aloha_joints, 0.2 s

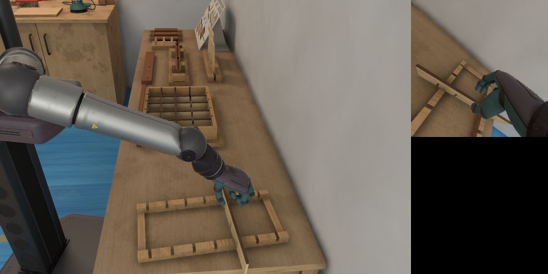R joints 55 75 61 75 -59 30 -12, 673 -166 92, 0 1 -100, 95 30 0, 31, tips 15 24 124, 24 70 125, 7 70 125, -10 40 66, -21 39 59. Torso joints 712. Base. Camera 669 -797 724, -9 82 -57, 99 13 2
[0.967, 1.311, 1.062, 1.317, -1.023, 0.527, -0.202, 0.32, 0.015, 0.024, 0.124, 0.024, 0.070, 0.125, 0.007, 0.070, 0.125, -0.010, 0.040, 0.066, -0.021, 0.039, 0.059, 0.712, 0.000, 0.000, 0.000]

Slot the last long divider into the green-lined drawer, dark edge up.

[0.958, 1.334, 1.043, 1.311, -1.033, 0.504, -0.202, 0.23, 0.015, 0.029, 0.124, 0.024, 0.065, 0.125, 0.007, 0.066, 0.125, -0.010, 0.040, 0.066, -0.021, 0.039, 0.059, 0.712, 0.000, 0.000, 0.000]
